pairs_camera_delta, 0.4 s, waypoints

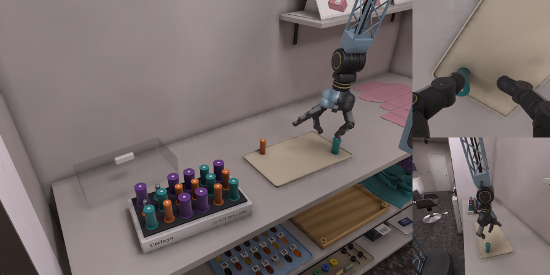R 471 -26 1212, -2 84 54, -88 -27 39, 42, tips 0 -34 176, 30 124 157, 0 31 178, -30 117 163. Camera 750, -5 -85 -52

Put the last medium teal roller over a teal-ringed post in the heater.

position x=+45 y=+6 z=+26 rotation rx=+0.2 ry=+0.1 rz=+0.0 grip=-1 thumb thumb_x=+0 thumb_y=+0 thumb_z=+0 index index_x=+0 index_y=+0 index_z=+0 middle middle_x=+0 middle_y=+0 middle_z=+0 ring ring_x=+0 ring_y=+7 ring_z=-7
